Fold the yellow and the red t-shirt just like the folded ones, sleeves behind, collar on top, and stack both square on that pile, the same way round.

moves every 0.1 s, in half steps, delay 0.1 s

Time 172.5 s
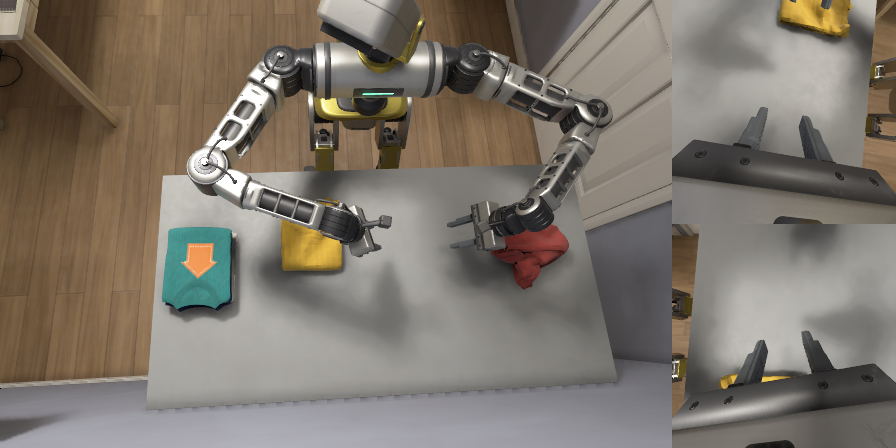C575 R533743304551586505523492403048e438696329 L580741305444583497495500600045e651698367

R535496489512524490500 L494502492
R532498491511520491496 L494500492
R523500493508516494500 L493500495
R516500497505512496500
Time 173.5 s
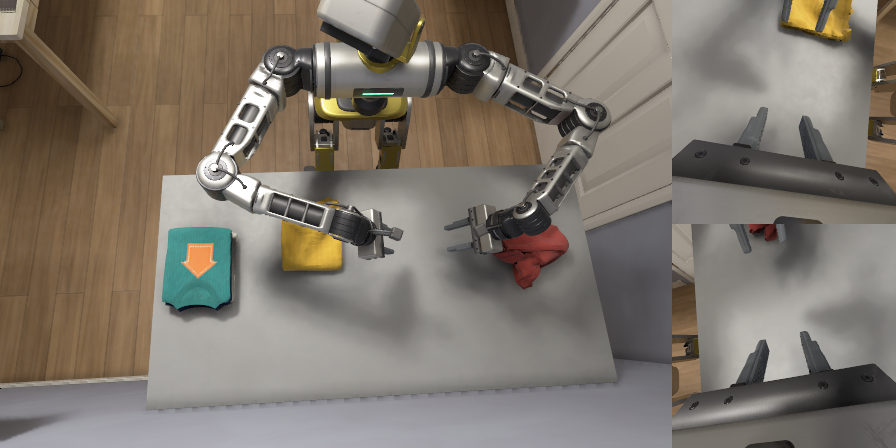C575 R541742302558582502504500400044e442697327 L578741304443582497495500600045e650698365

B498500487
B498500480
R497500500 B497500473
L499500498 B496500466
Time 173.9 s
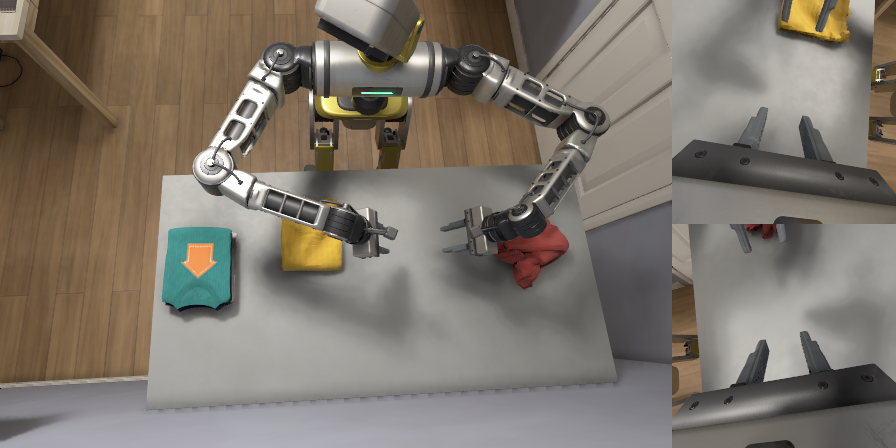C575 R536742302558582500500500400044e437697333 L573741302443582500500500600045e647698359

B495500460
L498500501500502500500 B495500454
L500500500 B495500448
B494501442
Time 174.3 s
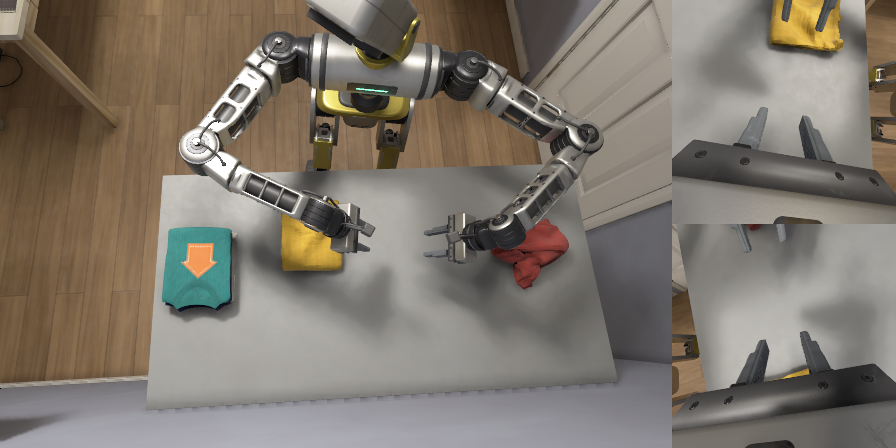C575 R522742304557582493488500401044e427697348 L560741300443582507513500599045e639698345

R498500501 B493501437
L498500501 B492501433
B492500429
B492500425
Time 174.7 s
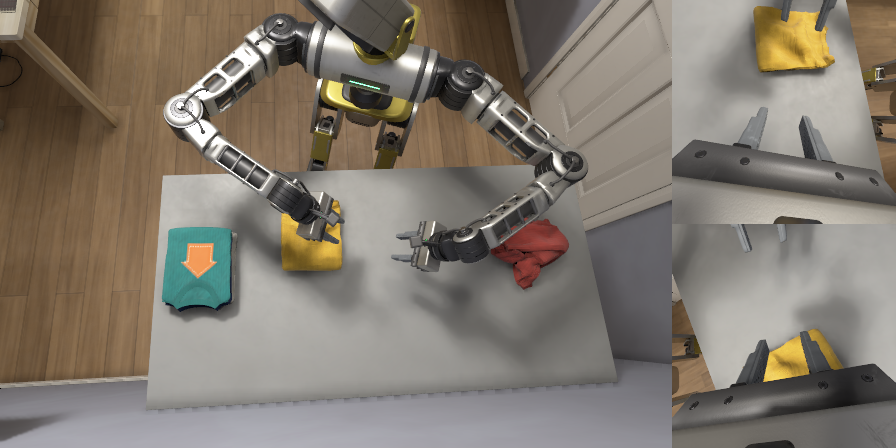C575 R503742310555582482469500405044e418697373 L538741299446582518531500595045e625698328

R499500498502502499500 B491500421
B491501419
R500498500500500500500 B491501417
L499500498 B491501415
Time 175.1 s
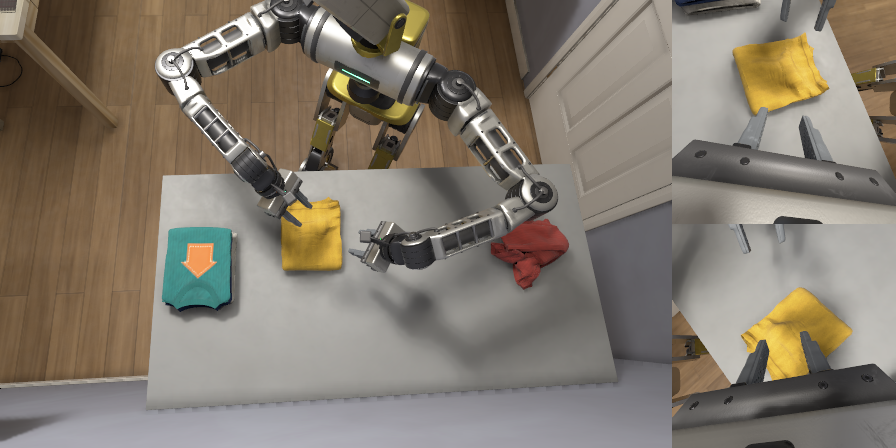C575 R480742323550581469447500415044e412697404 L512741303452582530553500585045e603698311

R500500500 B490501414
B490501414
B490501414
B491501414
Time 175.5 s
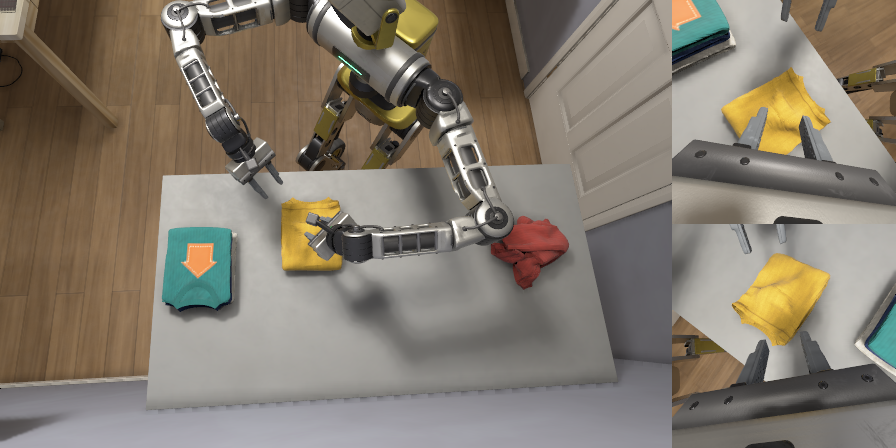C575 R460742342540581458427500431044e415697437 L486741315461582541573500569045e576698299

B491500415
B491500418
B491501420
B492501423
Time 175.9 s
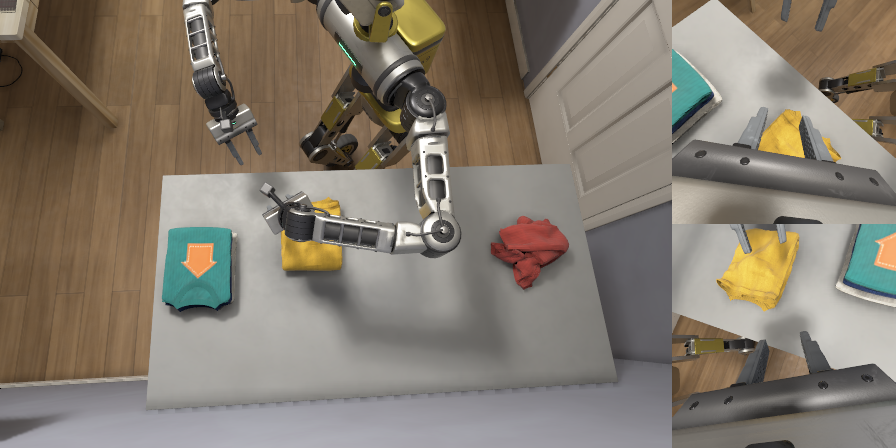C575 R445742365528581449413500451044e425697468 L464741332472582550587500549045e547698295

L502500499 B492501426
B492500431
B493500435
B493500440
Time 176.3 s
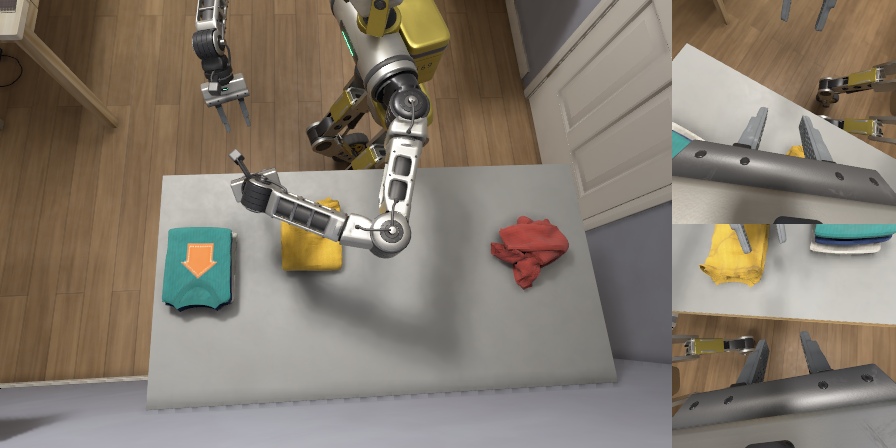C575 R438742387517581444404500471044e440697492 L449741351484582555596500529045e523698297

B494501445
R502500499 B495501450
B495500456
L500500497 B496500463
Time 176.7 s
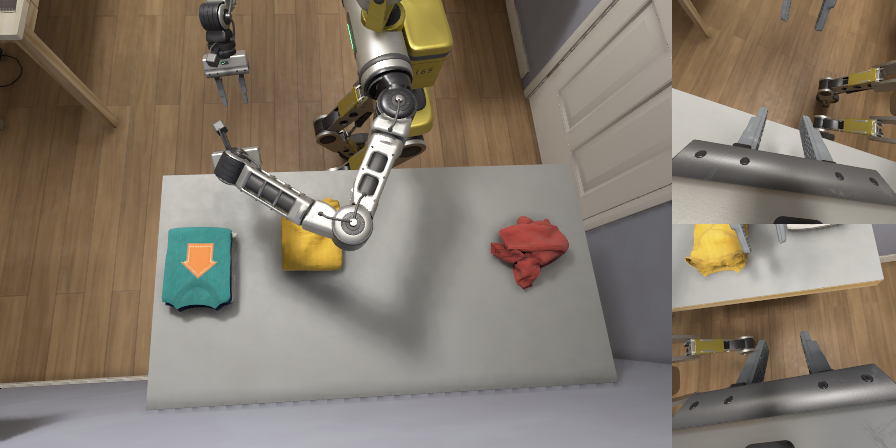C575 R436742404508581442401500487044e453697506 L441741367493582556599500513045e506698301

B497500470
B497500476
B498500483
R502500499 B499500490
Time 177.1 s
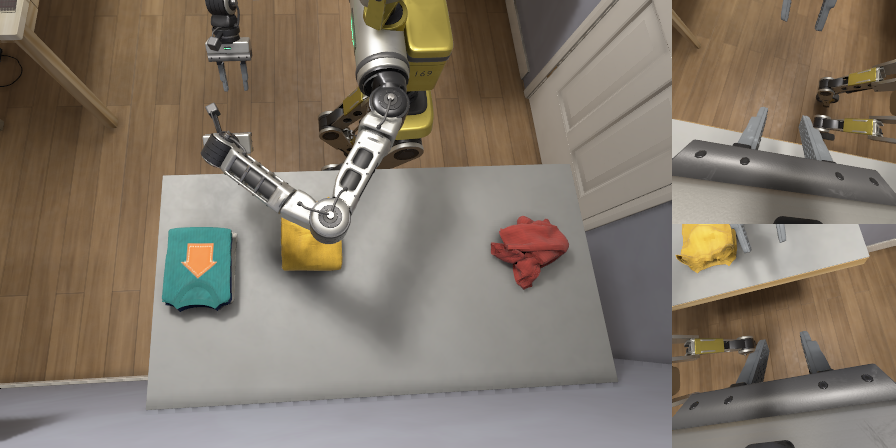C575 R436742413503581442400500495044e461697513 L438741375497582557600500505045e499698304

R500500497 B501500496
B508500500
L502500499 B520500501
B533500500
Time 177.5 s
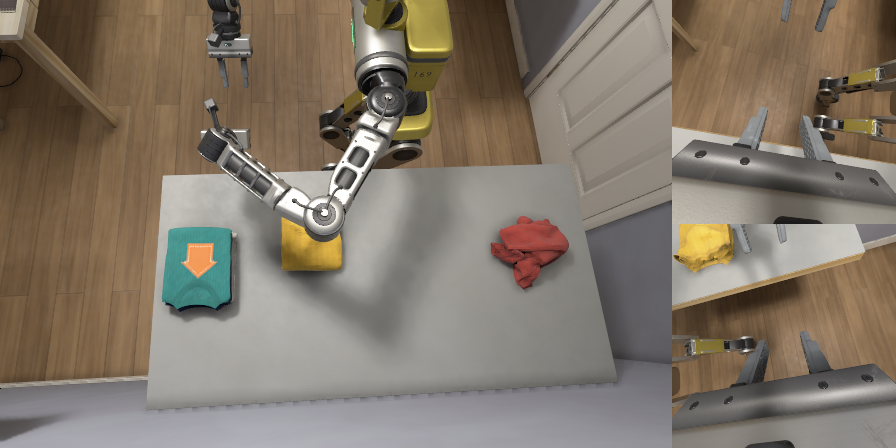C575 R434742414502581442400500496044e458697513 L436741376498582557600500504045e495698304

B544500500
B552500500
B559500500
B564500500
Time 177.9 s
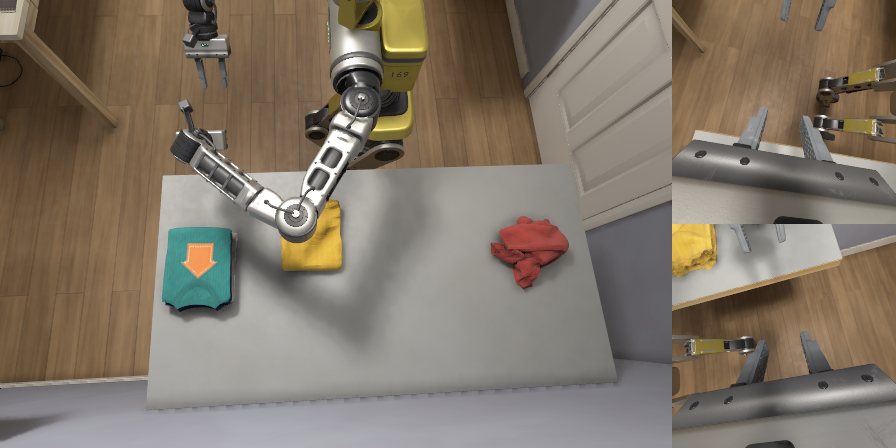C575 R415742413502581442400500496044e437697512 L416741376498582557600500504045e473698303

B566500500
B565500500
B561500501
B556500501
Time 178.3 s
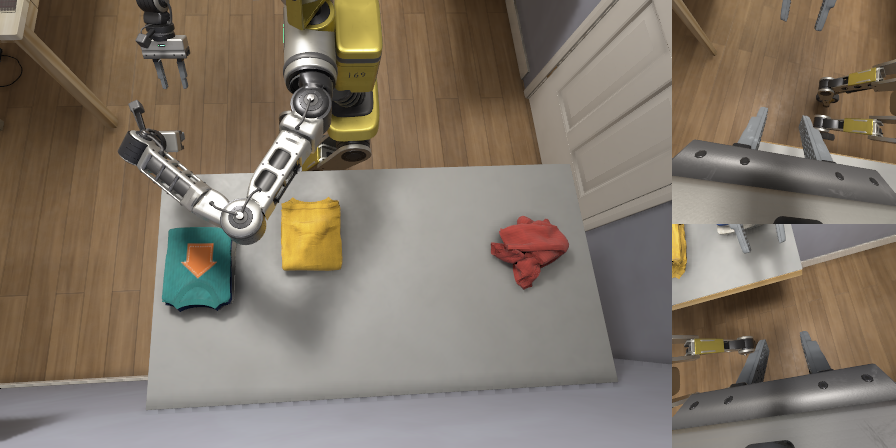C575 R386742412502581442400500496044e409697511 L388741375498582557600500504045e446698302

B548500500
B538500500
B526500500
B514500500
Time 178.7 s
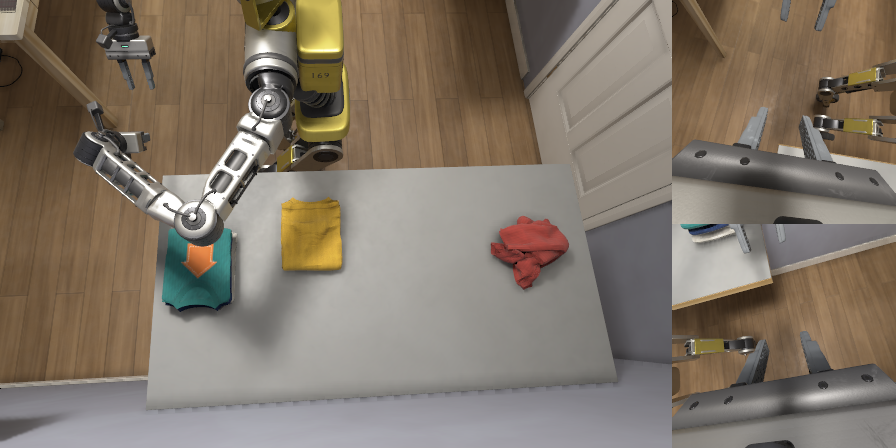C575 R367742411503581442400500496044e392697510 L369742374498582557600500504045e429698302

B504500501
B500500506
B501500513
B503500521
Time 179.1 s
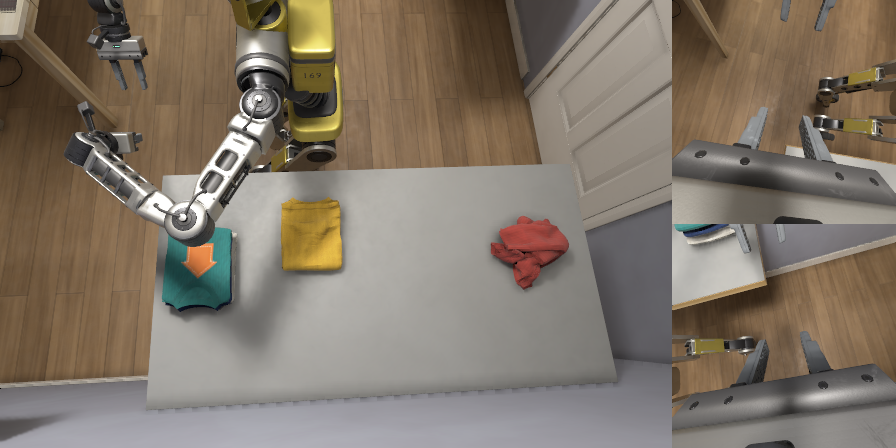C575 R366742410503581442400500495044e389697509 L368741372497582557600500505045e430698301

L499500498502498499500 B504500528
B504500535
R500500497 B505500541
B506500547
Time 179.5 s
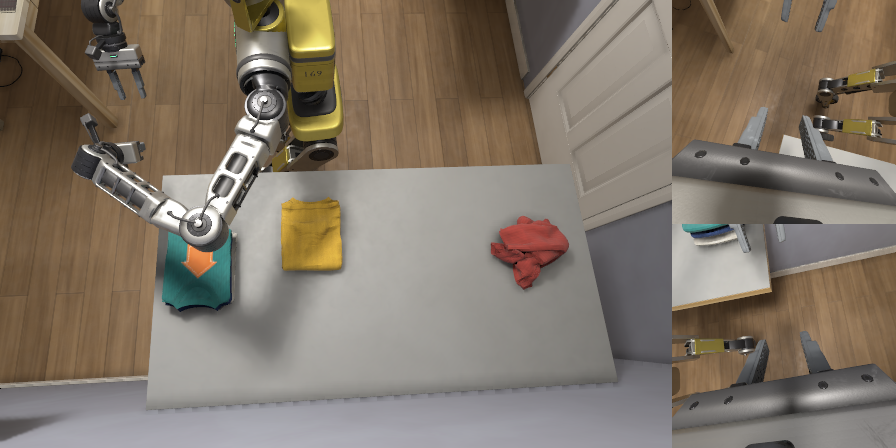C575 R366742400508581443401500486044e379697500 L371741363492582557599499515045e441698297

R499500498500498500500 B506500553
R500500500 B506501559
L502500499 B507501564
R502500499 B508500569
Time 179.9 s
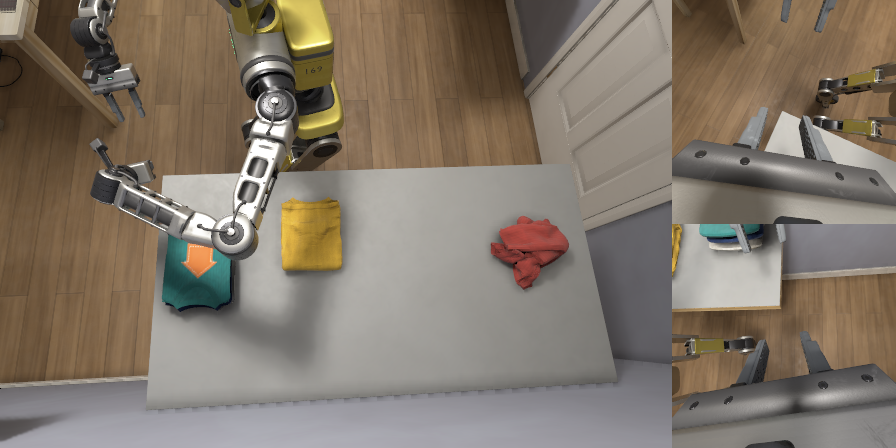C575 R368742383518581445405500469044e365697482 L380741347483582555595500531045e460698293

B508500573
B508501576
L502500499 B509501579
B509501582
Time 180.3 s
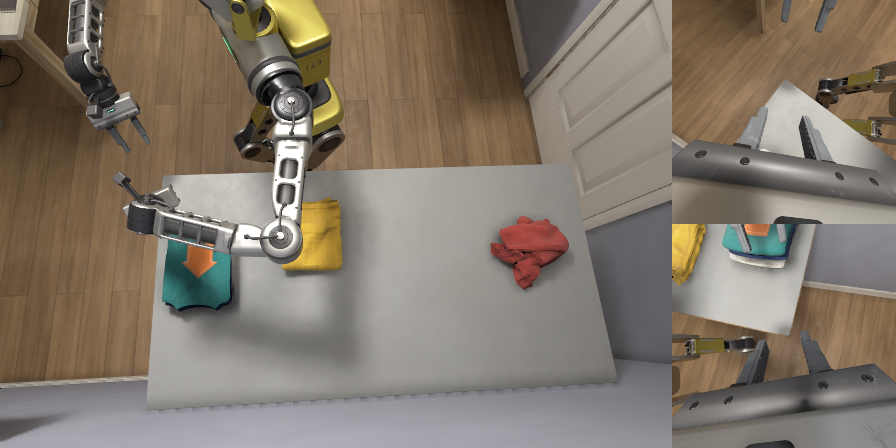C575 R376742360530581450414500449044e351697456 L395741328471582550586500551045e486698293

R500500500 B510500584
B510501585
B510501586
B509501586
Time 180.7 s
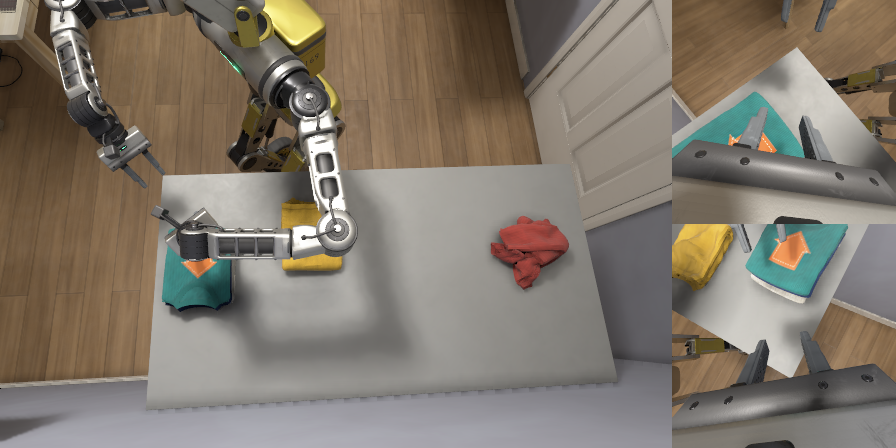C575 R391742337541581459429500430044e343697423 L417741311460582541571500570045e514698300

B509500586
B509501584
B509501582
B509501580
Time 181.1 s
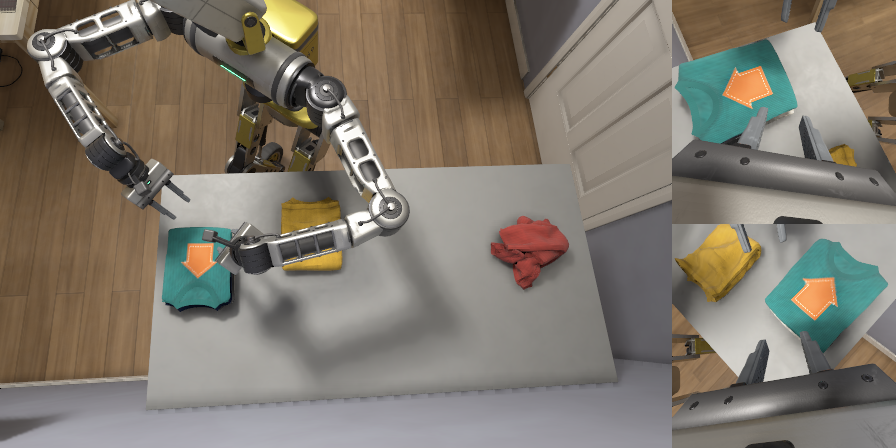C575 R411742319550581471449500414044e343697391 L444741300451582530551500586045e540698313

B509500578
B508500574
B508500570
B507501566
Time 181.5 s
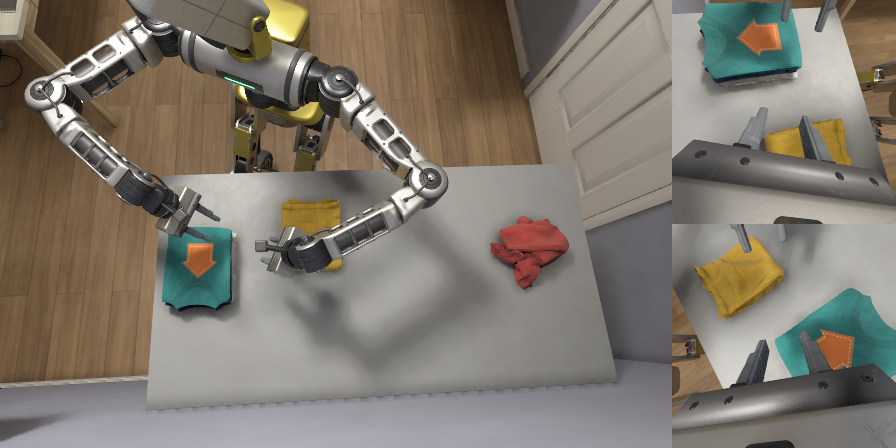C575 R433742307555581483470500405044e350697362 L469741296445582518530500595045e559698330

B507501561
B506500555
R498500501 B506500549
L497500500 B505500543
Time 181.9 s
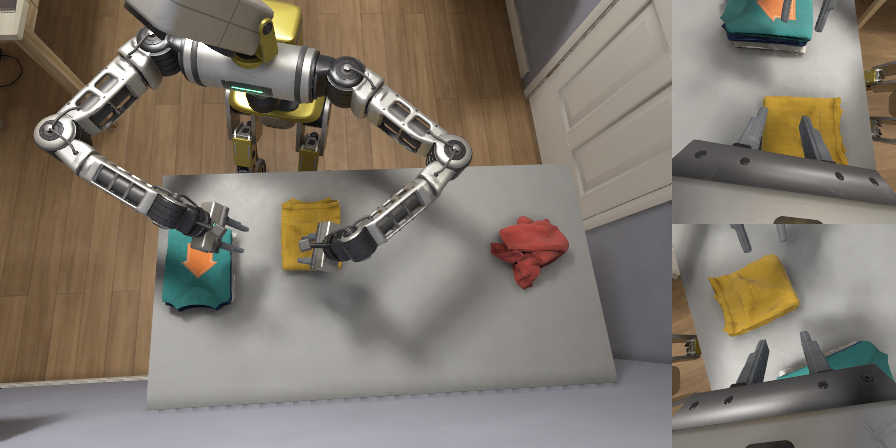C575 R451742302557582493487500401044e359697342 L488741297443582508513500599045e571698346

B504500537
B503500530
B503500523
R499500498 B502500516
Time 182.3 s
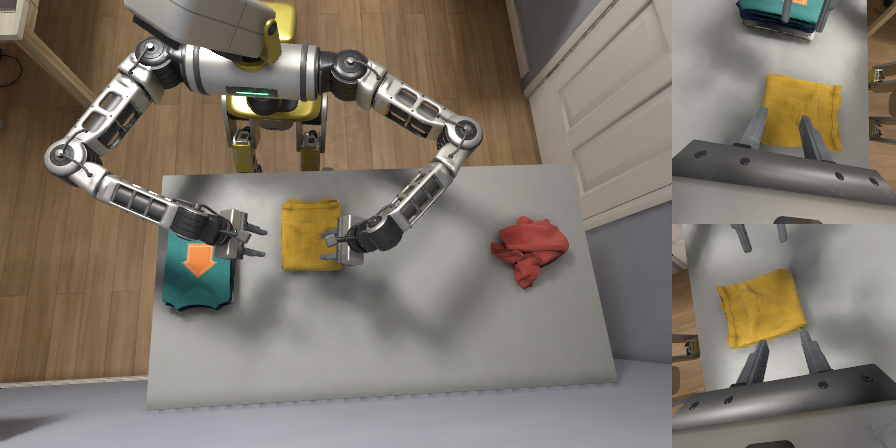C575 R462742300558581499497500400044e365697332 L499741299443582502503500600045e576698355

R497500500500502500500 L497500500 B501500509
L497500500
hold
hold
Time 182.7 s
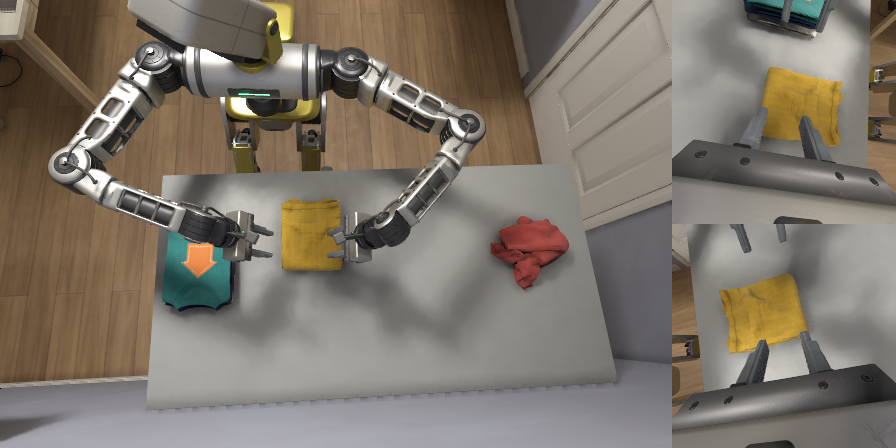C575 R464742300558582499499500400044e366697330 L502741299443582501500500600045e577698356

hold
R509506498 L502506499
R519514495500498500500 L503514497500498500500
R531524490500496500500 L506526495
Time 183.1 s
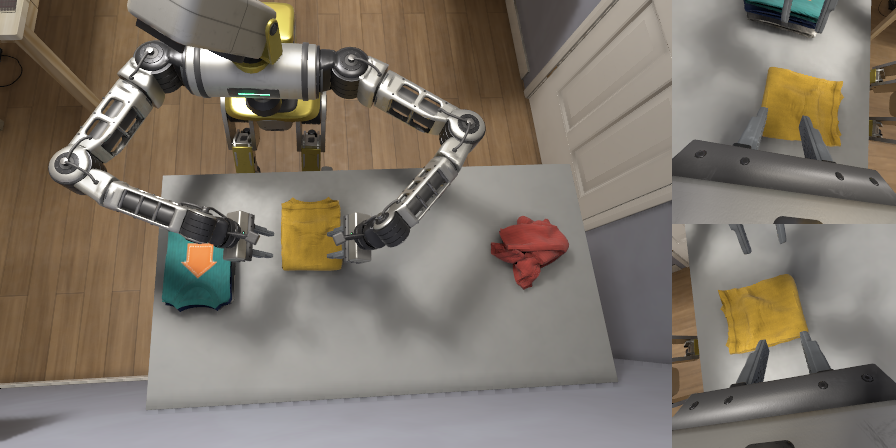C575 R466743299558582500499500400044e368698329 L502743299443582500500500600045e577699356

R537532488500496500497 L508536494500496500497
R538544486500496500500 L509546492500496500500
R535550486498496501500 L509550492500496500500
R527554488498496501500 L506556492499496498500
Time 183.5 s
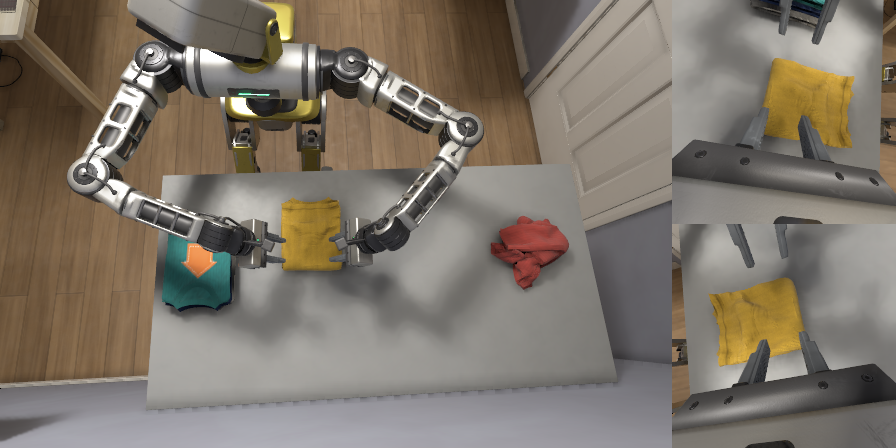C575 R473752296558582501502500400041e376702326 L504752297443582499497499600042e577702357

R515556490500496500500 L502558490499496498500
R505554491 L501554492
R501548492 L500548494
R499538496 L500538497
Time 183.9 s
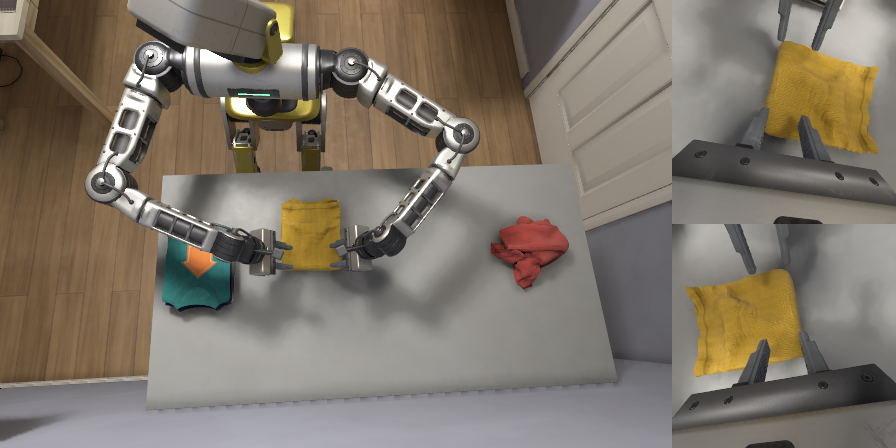C575 R476763294557582503504500400041e380709325 L504763296443582498496500600042e576705356

R499528498 L500528497
R500514500 L500514497
R502504499
R502500499500500500497
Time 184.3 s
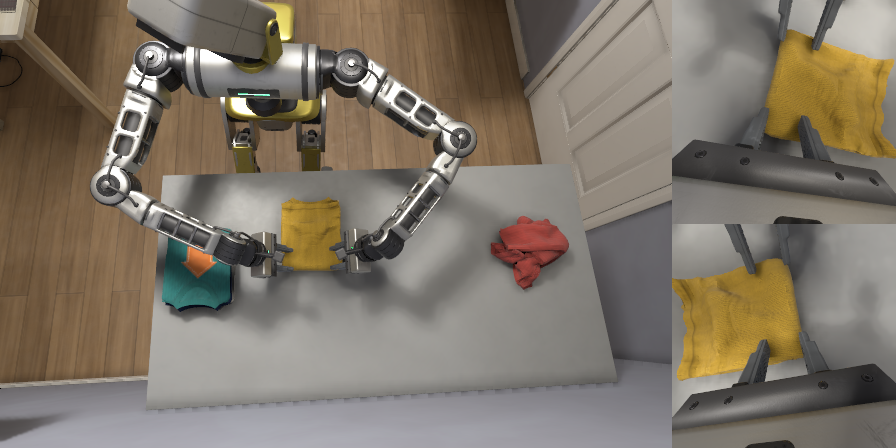C575 R476767294557582503504500400041e380711326 L504767295443582498496500600042e575707355

R500500500
hold
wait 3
R500508500498500501503 L500508500
R500518500 L500518500
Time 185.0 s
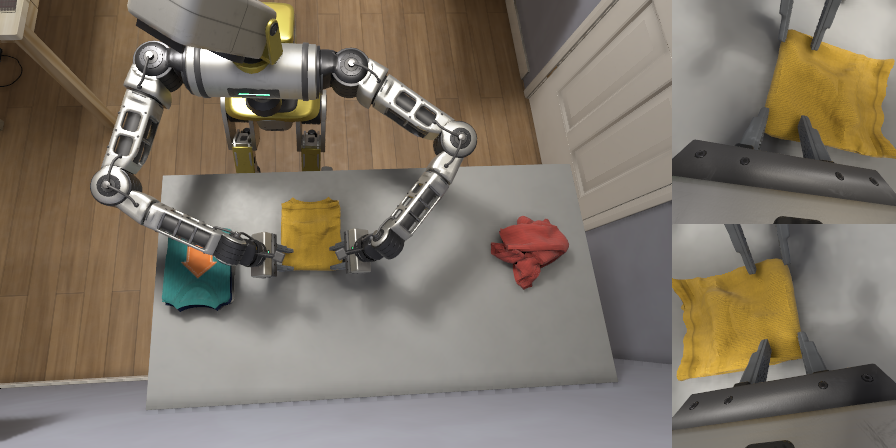C575 R476767294557582503504500400038e381711326 L504767295443582497496500600042e575707355

R500522500500498500500 L498522501500500503500
R498520501500498500497 L500520503
R500514503 L501514502
L500506500500500500497
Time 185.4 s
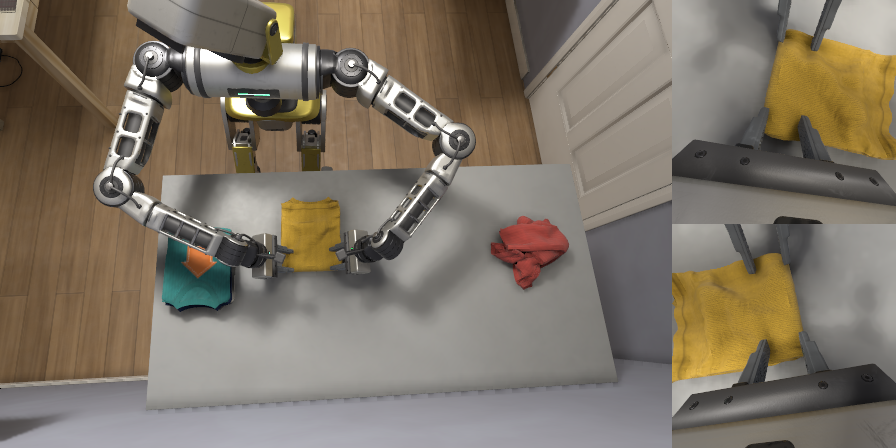C575 R475771294557582503505500400039e381713326 L504771296442581497496500600042e575709355

hold
L500500500
hold
R499500498500500500503
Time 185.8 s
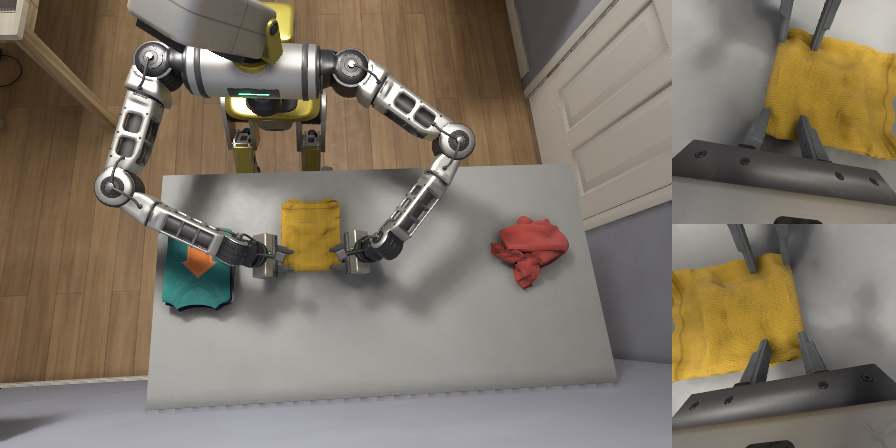C575 R476771294557582503505500400038e381713326 L504772296442581497496500600039e575709355

hold
R500500500500500500497 L500500500500498500503
hold
hold
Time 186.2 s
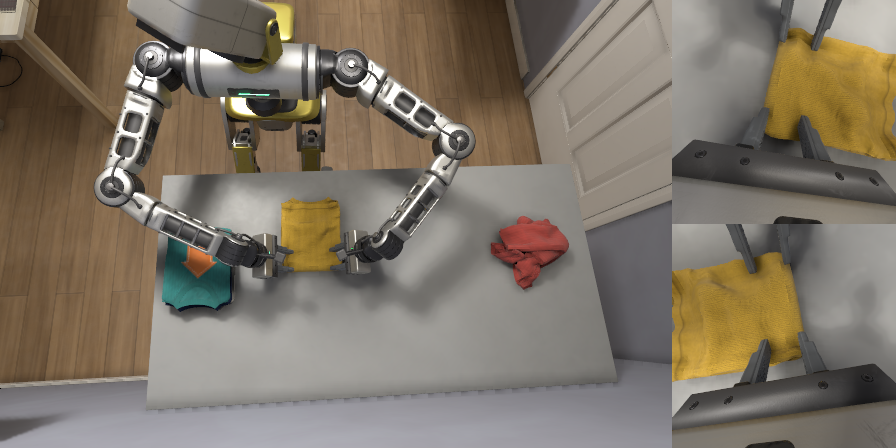C575 R475771294557582503505500400038e381713326 L504771296442581497495500600042e575709355

L500500500500502500497
R500502500 L500502500
R500504500 L500504500
R500506500500500500503 L500506500
R500506500 L500508500
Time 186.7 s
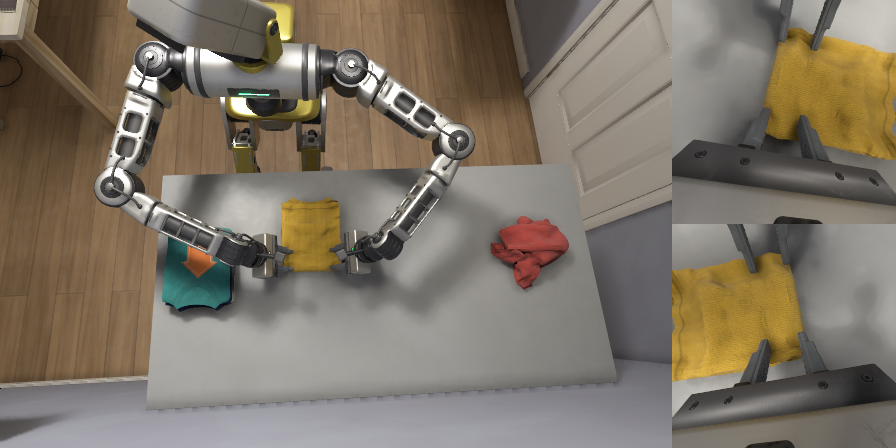C575 R475772294557582503505499400039e381713326 L504772296442581497496500600039e575709355

R500506500500500500497 L500510500
L500510500
L500508500502498499503
R499506498
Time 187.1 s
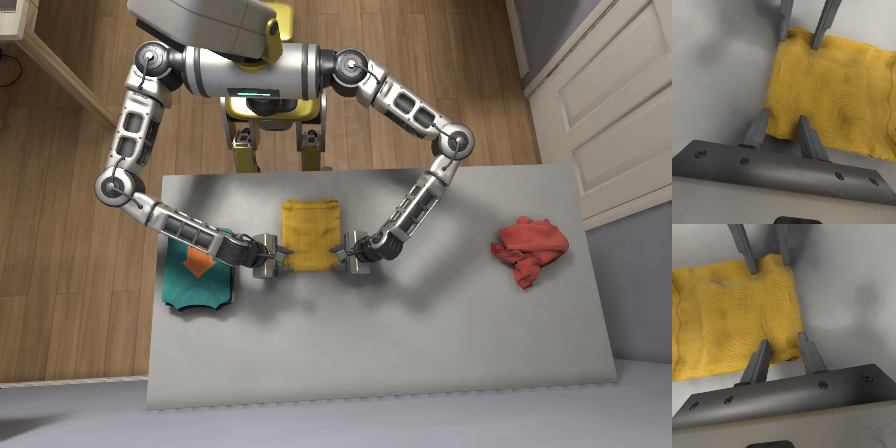C575 R476772294557582502505499400039e381714326 L504773296442581497496500600040e575709355

R500506500 L501508502500500500497
R500506503 L501508504
R500506503501500502495 L500506506502500499493
R498506504 L500506506
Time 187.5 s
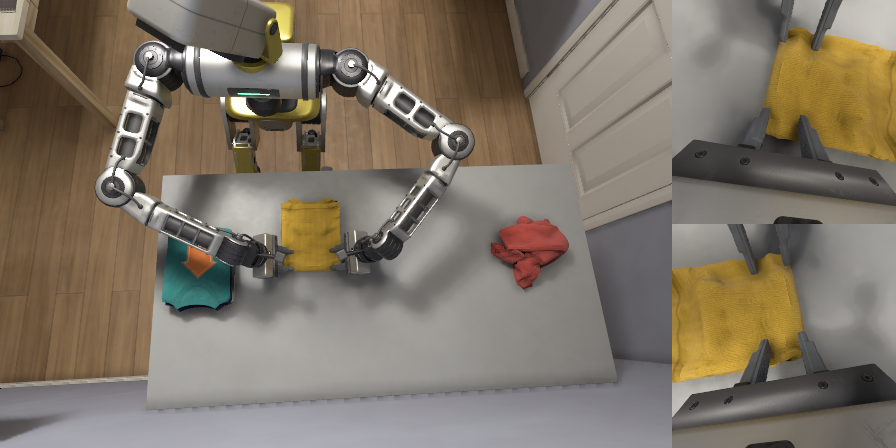C575 R476773295558582502505499400038e381714326 L504773296442581497495500600034e575709355

R500506506500500500492 L500508506500500497492
R500506506
R498506504501500502493 L501508504500500500493
R500508506501500502500 L501508507
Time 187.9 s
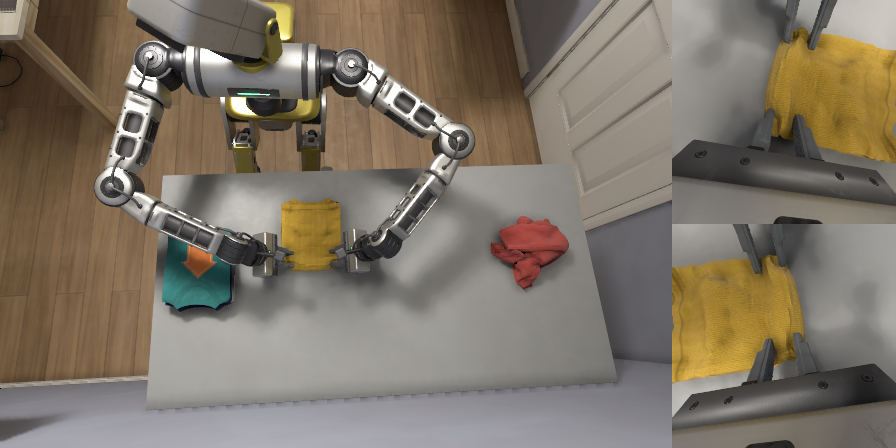C575 R475773295558582502505499400021e380714326 L504773297442582497495501600021e575709356

R500508506501500502492 L501508507502500499492
L501508507
R498508504500500503493 L502508506502500499494
R500508506 L501508507
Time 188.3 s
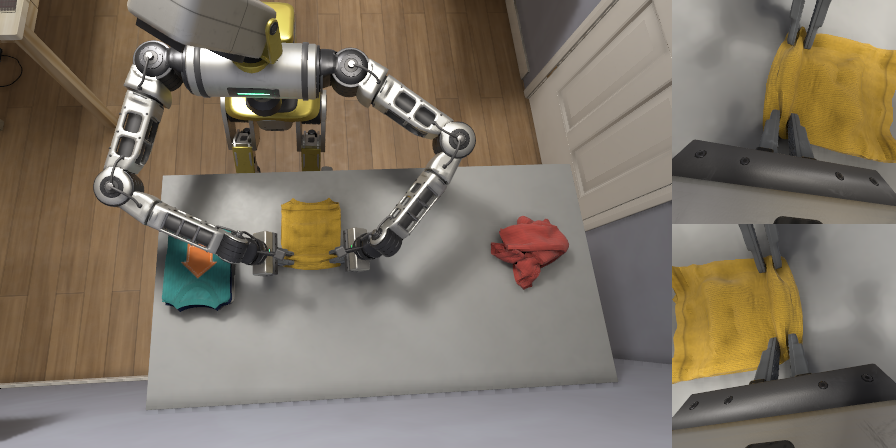C575 R476773296558582503505500400009e380714326 L504773297442582497495501600008e576709356

R498508504501500502495
R498508504501500502495
L501510504
hold
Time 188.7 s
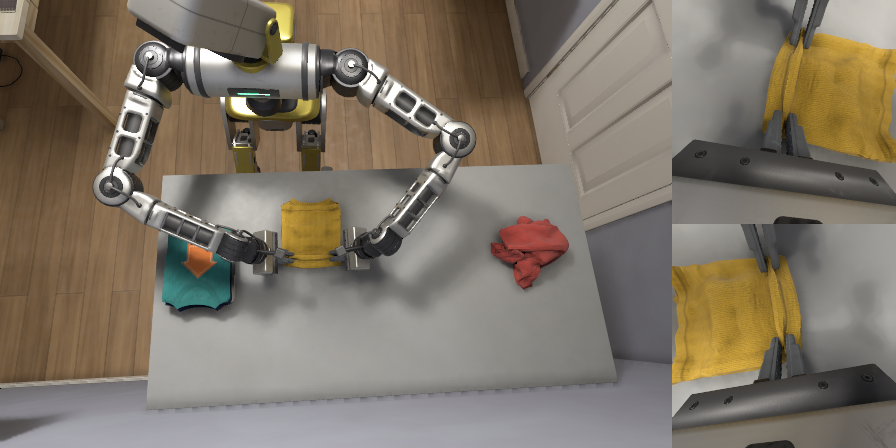C575 R476773297558582502505499400008e380714326 L504773298442581496495501600008e576709356

hold
hold
hold
hold
hold
hold
hold
R498506501
hold
R498508501
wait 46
R498506504 L502508506
R498502504 L502504506
R497498503 L502498506503502497500
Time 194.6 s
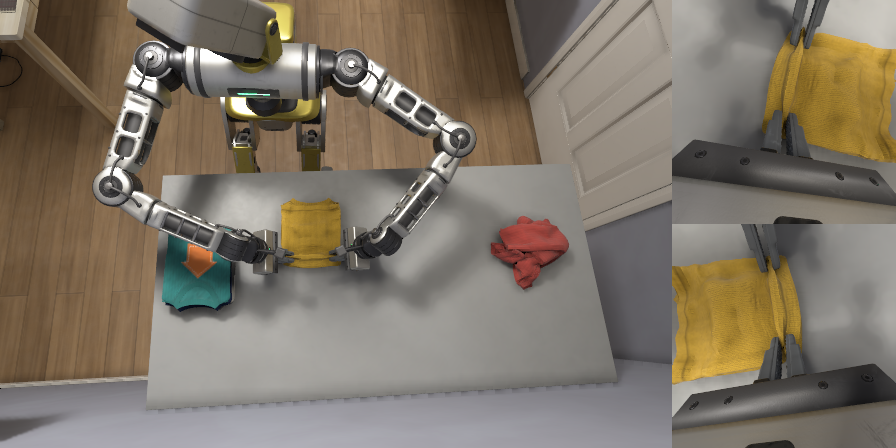C575 R475772297557582502505499400008e380713326 L504773298442581496495501600008e576709357

R497494503 L502494506
R498492507 L502492509
R499490508 L502490512502500499500
R499492514 L499490514
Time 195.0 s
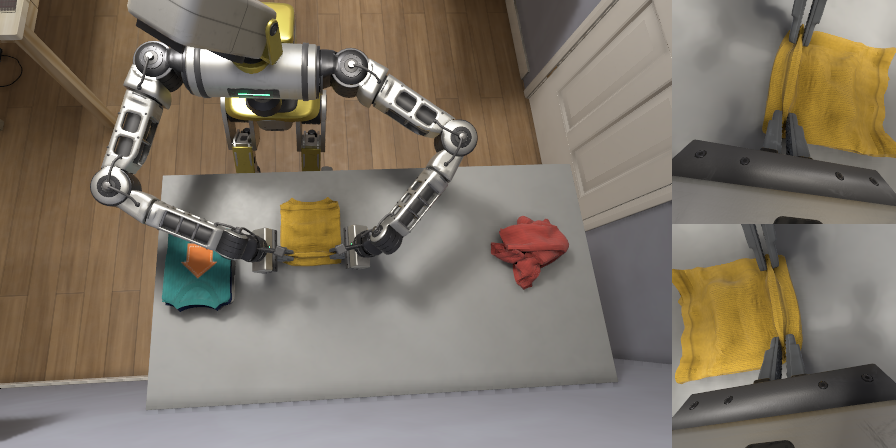C575 R475771298557582502505500400008e379712326 L504771300443582498496499600007e577708358

R497494515503500500500 L500494516
R499502517 L501502517
R500508516500500500500 L500508518
R500512513 L499512511
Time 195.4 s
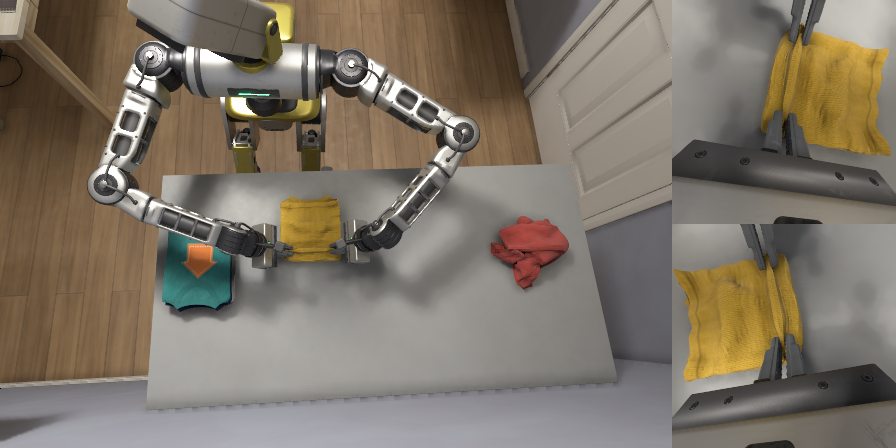C575 R475771302557582503505500400007e378712327 L504771303443582498496499600007e578708360

R498512507 L500514506
R498512501 L501514502
R498512501501500502510 L501512502502500499508
R498510504501500502507 L501510504
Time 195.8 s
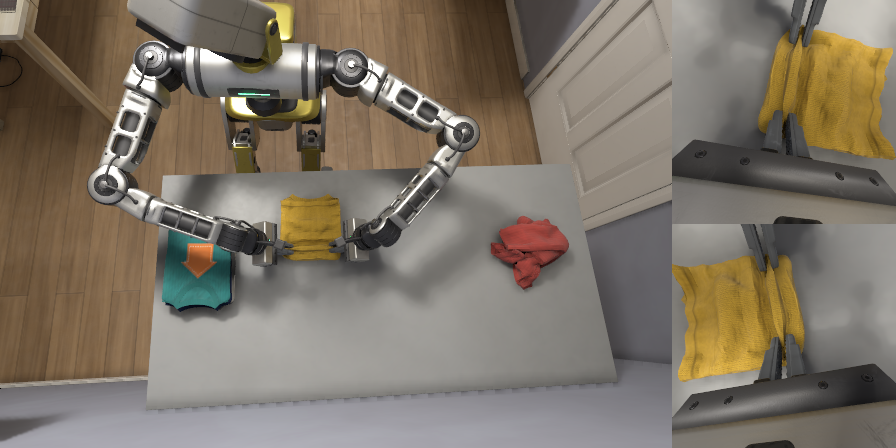C575 R475772302557582503505500400011e378713327 L504772304443582498496500600009e578708360

R498508507501500502511 L502508509502500499513
R499504508 L502504509
R501504510500500500513 L502504509500500500507
R501502510 L501504510
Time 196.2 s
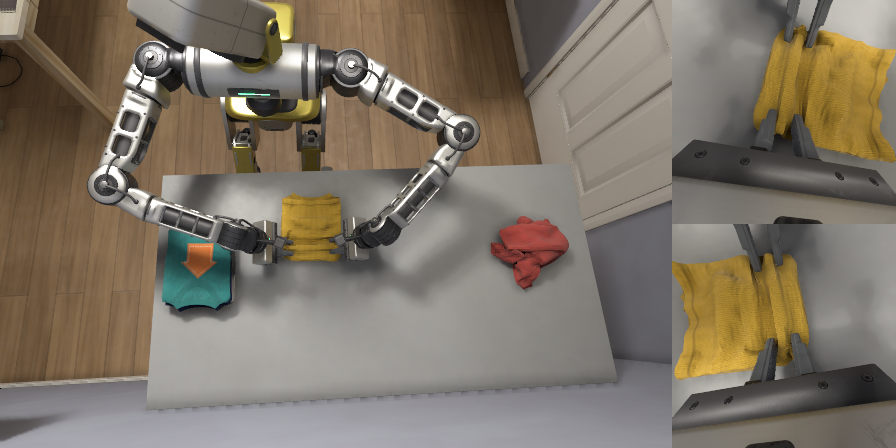C575 R475773304557582503505500400029e377713327 L504773306443582498495499600029e579708361

R498502510501500502507 L499504508500502500507
R498504510 L499504508
R499504508 L499504508502500499500
hold
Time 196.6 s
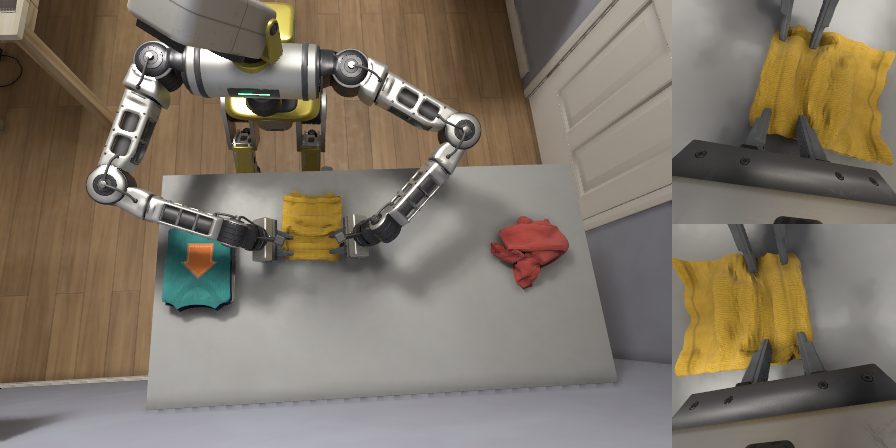C575 R475773306557582503504501400036e377713327 L504773307443582498496500600036e579708362

hold
hold
R498500501 L501502502
R498492501 L501492502
R500480500500500500497 L501480502500500500497
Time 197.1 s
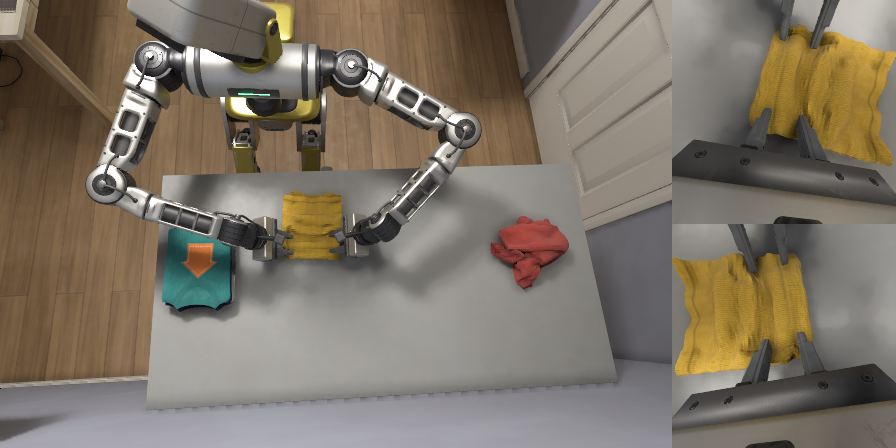C575 R475772306557582503504501400036e376712327 L504772308443582498496499600036e579708362

R500472494 L500472494500500500500
R501472489 L500472487
R501480483 L499480483
R501486483 L499486483
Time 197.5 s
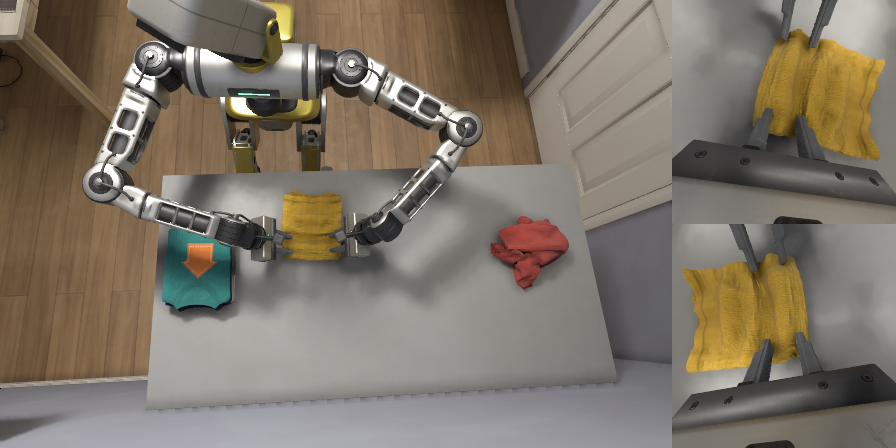C575 R475767304557582503504501400033e376710327 L504767306443582498496499600033e579706362

R501492489 L501494489
hold
L500500500
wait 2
R500500497501500502500 L500500497503500500500
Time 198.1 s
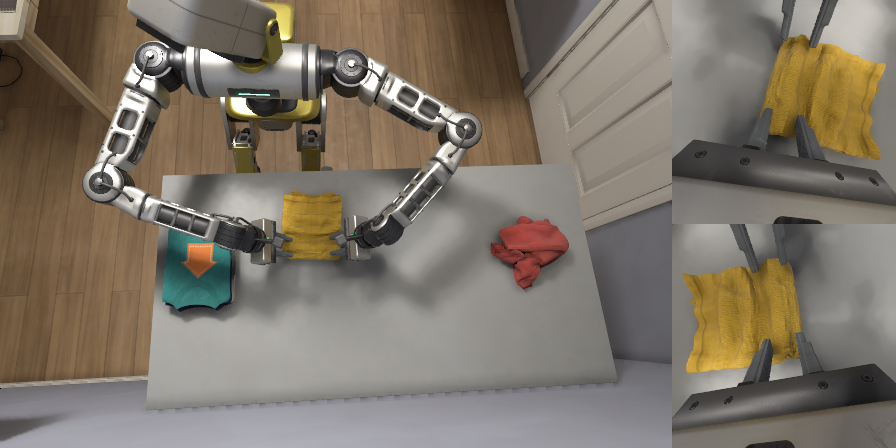C575 R475766303557582503505501400033e377710327 L504766304443582498496499600033e579706361

R502500493504500502503 L499498493506500500503
R502500490508500501500 L501498489508500501500
R502500490510500499500 L501498486508500501500
R504498489513500500500 L500498484511500501500
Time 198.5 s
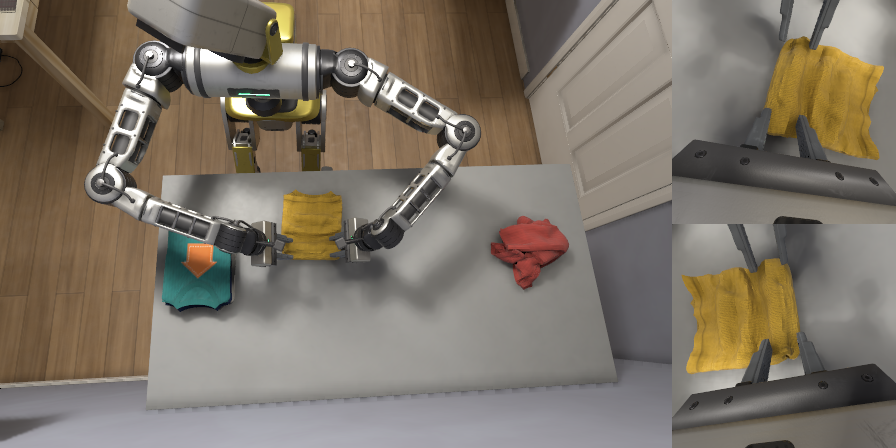C575 R475766301557582507504505400036e379710326 L504766302443582502496495600036e577707358

R504498489514500501500 L498496486514498501500
R502500490514500501500 L500498487516498500500
R501500492514500501503 L501500489514500501500
R499510493516500500500 L501510492514500501503
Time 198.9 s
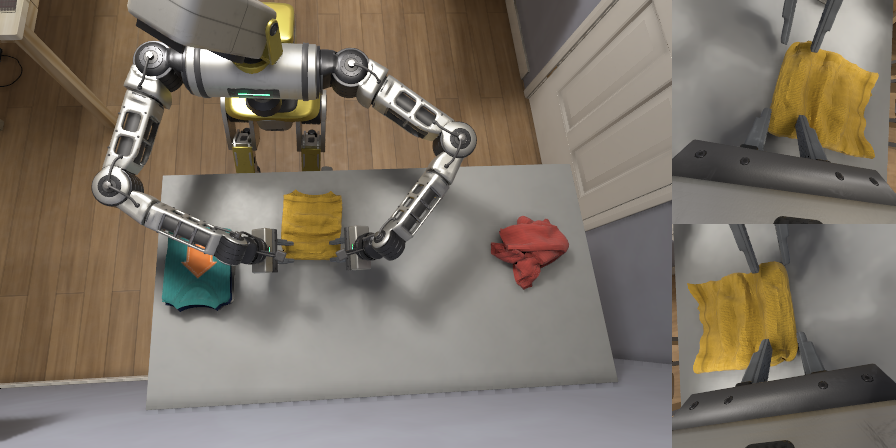C575 R476765299556581515504515401037e382712325 L504765300442581510495484599036e574708353

R500522494513500500500 L500522494514500501500
R500528497510500499500 L500530497510500499500
R500528500 L500528500506500500500
R500524500 L500524500
